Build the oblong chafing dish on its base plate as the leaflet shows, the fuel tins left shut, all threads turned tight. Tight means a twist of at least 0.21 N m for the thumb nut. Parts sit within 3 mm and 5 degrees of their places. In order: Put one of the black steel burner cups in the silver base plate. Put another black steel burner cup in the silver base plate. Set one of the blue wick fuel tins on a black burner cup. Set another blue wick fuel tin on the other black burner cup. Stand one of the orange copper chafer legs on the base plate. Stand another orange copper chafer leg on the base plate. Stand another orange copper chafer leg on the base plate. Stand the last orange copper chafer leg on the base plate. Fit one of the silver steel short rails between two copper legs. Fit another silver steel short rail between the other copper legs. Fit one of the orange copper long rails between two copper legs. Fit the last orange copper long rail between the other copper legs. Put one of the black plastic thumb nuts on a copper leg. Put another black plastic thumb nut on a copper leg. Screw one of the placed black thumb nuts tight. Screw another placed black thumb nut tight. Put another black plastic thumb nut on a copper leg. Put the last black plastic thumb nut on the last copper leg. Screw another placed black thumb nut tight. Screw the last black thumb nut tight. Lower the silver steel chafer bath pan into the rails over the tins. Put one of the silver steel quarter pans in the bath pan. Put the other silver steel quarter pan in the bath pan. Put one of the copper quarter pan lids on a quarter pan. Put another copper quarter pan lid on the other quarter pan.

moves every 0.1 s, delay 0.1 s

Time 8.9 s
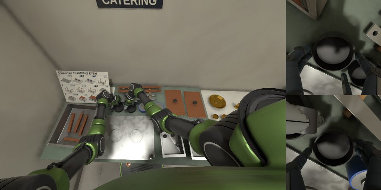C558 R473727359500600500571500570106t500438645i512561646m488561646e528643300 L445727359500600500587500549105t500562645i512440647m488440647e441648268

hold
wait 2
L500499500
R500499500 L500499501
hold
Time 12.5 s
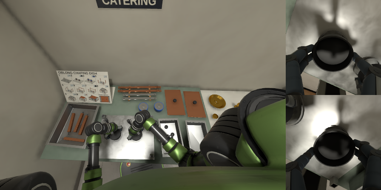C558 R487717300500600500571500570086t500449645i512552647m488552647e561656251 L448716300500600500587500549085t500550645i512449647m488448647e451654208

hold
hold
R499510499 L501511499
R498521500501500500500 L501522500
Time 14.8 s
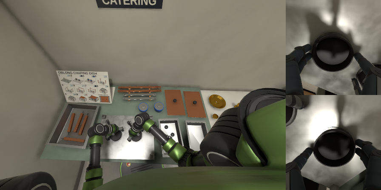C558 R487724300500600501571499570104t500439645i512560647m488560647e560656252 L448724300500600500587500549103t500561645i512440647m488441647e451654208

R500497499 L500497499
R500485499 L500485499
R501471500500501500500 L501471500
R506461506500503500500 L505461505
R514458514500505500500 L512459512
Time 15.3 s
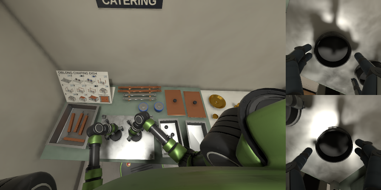C558 R488716301500600501572500569104t500439645i512560647m488560647e561656251 L449715301500600500587500549103t500561645i512440647m488441647e451654208

R527462528500508500500 L525462526
R540468541501511500500 L538467540
R550477550501512500500 L550476552499501499500
R555486554501513500500 L557485559
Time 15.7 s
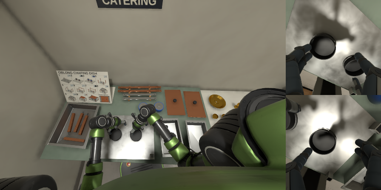C558 R500706315499600501580500560104t500439645i512560647m488560647e559656250 L460706315500600500587500549103t500561645i512440647m488441647e447656218

R556495554500513500500 L560493562
R554501553500514499500 L561499562
R552506554500515499500 L561504562
R550508557500517499500 L561507561
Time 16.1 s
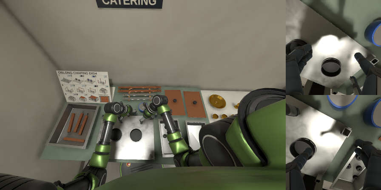C558 R516706332499600501588501547104t500439645i512560647m488560647e553656255 L479706335500600499587501549103t500561645i512440647m488441647e448656240

R549509563500518499500 L559508560501499500500
R546508567500518499500 L556508557
R541507564500515499500 L549507549
R534505555500511499500 L539505539
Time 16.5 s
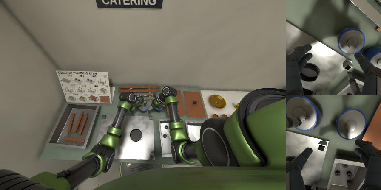C558 R529709351499600500595501531104t500439645i512560647m488560647e551656270 L494708352500600499587501549103t500561645i512440647m488441647e455650261

R522502536500507499500 L525502524
R511500518 L511500512
L503499503
hold
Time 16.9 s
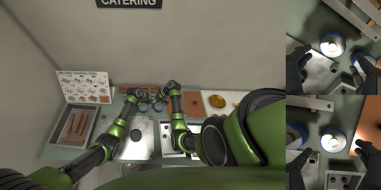C558 R534709360500600500597500525104t500439645i512560647m488560647e552655278 L501709358500600499587501549103t500561645i512440647m488441647e458647267

hold
hold
hold
hold
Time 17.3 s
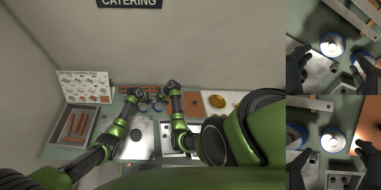C558 R534709360500600500597500525104t500439645i512560647m488560647e552655278 L501709359500600500587500549103t500561645i512440647m488441647e459647268

L499500499
hold
hold
hold
R499511499t500503500i500497500m500497500 L498512498t500497500i500503500m500502500
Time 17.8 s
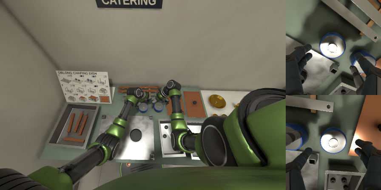C558 R534709360500600500597500525104t500439645i512560647m488560647e552655278 L501709359500600500587500549103t500561645i512440647m488441647e459647268

R498523499t500505501 L498524498t500495501m500503501
R498529499t500502500 L498530498t500497500m500502500
R499527499t500506501i500496501m500496501 L499528498501500500500t500494501i500503501m500505501
R499521499t500499500i500499500m500499500 L499522499t500501500i500500499m500500499
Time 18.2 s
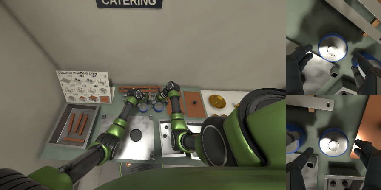C558 R534716360500600500597500525098t500442646i512557647m488557647e552654279 L500716358500600499587500549097t500557646i512443647m488443647e459647268

R500515499t500499500 L499515499i500500499
R499509499i500501499 L499508499i500499499
Li500499500m500499500
Ri500501500
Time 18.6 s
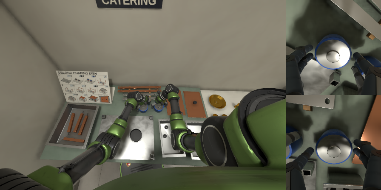C558 R534721360500600500597500525097t500442646i512556647m488556647e552654279 L500721358500600500587500549098t500558646i512443646m488443646e459646269

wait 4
L500499498
hold
hold
hold
Rt500503500i500496500m500496500 Lt500497499i500505500m500504500
Rt500511500i500488500m500488500 Lt500489499i500513500m500512500
Lt500489500m500512500
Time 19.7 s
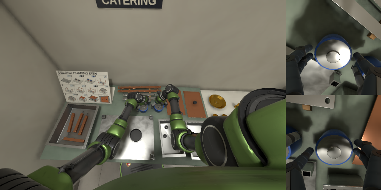C558 R534722360500600500597500525095t500443646i512555647m488555647e552654279 L500721358500600500587500549095t500557646i512445646m488445647e459647269

Rt500511500i500488500m500488500 Lt500488500i500512500m500512500
Rt500499500i500499500m500499500 Lt500497500i500502500m500502500
Rt500507500i500495500m500495500 Lt500490500i500507500m500506500
Rt500516499i500490500m500489500 Lt500482499i500513500m500512500
Rt500520498i500486499m500486499 Lt500478498i500516499m500515499
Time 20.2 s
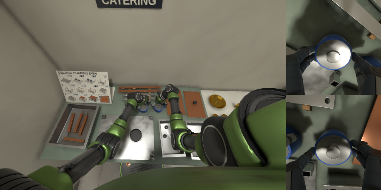C558 R534722360500600500597500525077t500453646i512547647m488547647e552654279 L500721358500600500587500549076t500547645i512453646m488454647e459647269

R499496498m500486499 L499496499t500478498i500519499m500517499
R499484497t500521497i500482498m500482498 L498483498t500478497
R499470493 L496467495
R495458480 L486457484
R489452463 L473454470
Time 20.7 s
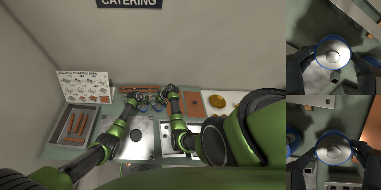C558 R533715358500600500597500525076t500453645i512546646m488546647e552655275 L499714356500600500587500549076t500546645i512453647m488454647e457648265

R478454445 L458460455
R466459432 L447467443
R454470427 L441477436
R444481426 L439485434
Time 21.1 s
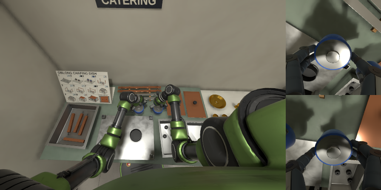C558 R525701339500600500597499525076t500453645i512546646m488546647e552657258 L484703341500600501587499549076t500546645i512453647m488453647e450655247

R436493430 L439493434
R432502433 L439499435
R431511436 L439505433
R434516438 L439510432
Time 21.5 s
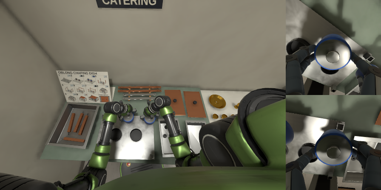C558 R504701317501600500597499525076t500453645i512546646m488546647e560655245 L465701320501600501587499549076t500546645i512453647m488453647e446656225

R443517444 L444513436
R454516452 L452513445
R470511469 L469510463
R485506483
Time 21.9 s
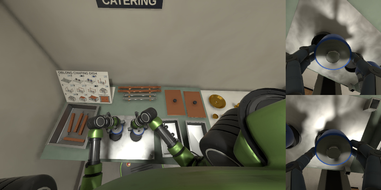C558 R490705303501600500597499525076t500453645i512546646m488546647e567654246 L451705303501600501587499549076t500546645i512453647m488453647e450654208

L494502493
hold
hold
hold
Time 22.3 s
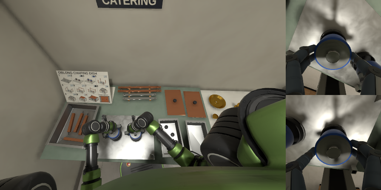C558 R487707300500600500597500525076t500453645i512546646m488546647e567654246 L448706300500600500587500549076t500546645i512453647m488453647e451654206

hold
hold
R500500500 L501500499
hold
hold
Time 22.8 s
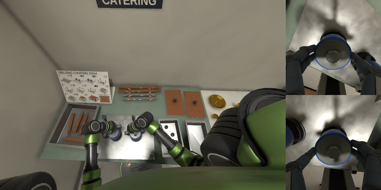C558 R487707300500600500597500525076t500453645i512546646m488546647e567654246 L448706300500600500587500549076t500546645i512453647m488453647e451654207

hold
hold
R501508500 L500508499500500501500
R502516501 L501516500
R502518501 L501518500
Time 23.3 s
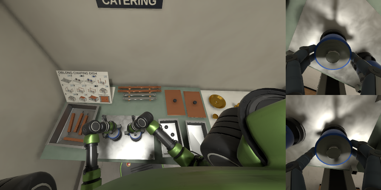C558 R487708300500600500597500525076t500453645i512546646m488546647e567654246 L448708300500600500587500549076t500546645i512453647m488453647e451654207

R501514500 L500514500
R500511499 L500511500
R500509499 L500509499
L501506499
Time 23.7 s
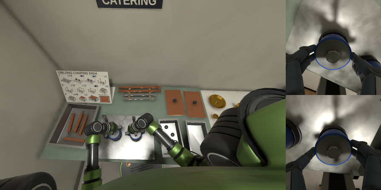C558 R487714300500600500597500525076t500453645i512546646m488546647e567654246 L448713300499600500587501549076t500546645i512453647m488453647e451654207

hold
hold
hold
R501504499 L500504499
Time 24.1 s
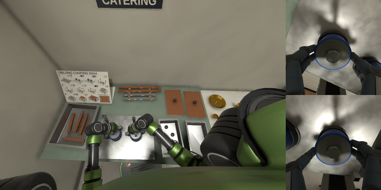C558 R487715300500600500597500525076t500453645i512546646m488546647e567654246 L448714300499600500587501549076t500546645i512453647m488453647e451654207

R501509499 L500508499
R500511499 L500510499
R500509499 L500509499
R500505500
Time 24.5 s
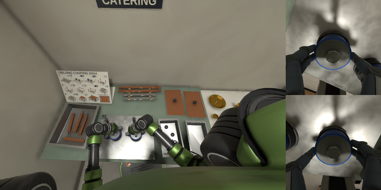C558 R487718300500600500597500525076t500453645i512546646m488546647e567654246 L448718300499600500587501549076t500546645i512453647m488453647e451654207

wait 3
R500501499t500516499i500487499m500487499 L500501500t500484499i500515499m500513499
Rt500505500i500496500m500496500 Lt500495500i500505500m500505500
Rt500499500i500501500m500501500 Lt500501500i500499500m500499500
R501500499t500498500i500502500m500502500 Lt500502500i500498500m500498500
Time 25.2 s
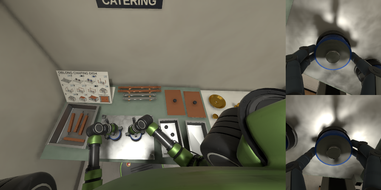C558 R487719301500600500597500525079t500451645i512548646m488548646e567654246 L448718300499600500587501549079t500548645i512452647m488452647e451654207

Rt500497500i500503500m500503500 Lt500503500i500497500m500497500
Rt500496500i500504500m500504500 Lt500504500i500496500m500496500
Rt500491500i500508500m500508500 Lt500510500i500492500m500492500
Rt500493500i500506500 L501499499t500507500i500494500m500494500
Rt500496500m500504500
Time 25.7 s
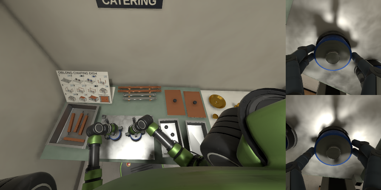C558 R487719300500600500597500525092t500445645i512554646m488553647e567654246 L448718300499600500587501549091t500555645i512446647m488446647e451654207

hold
R500497499 L500497499
R500485499 L500485499
R500474499 L500473499
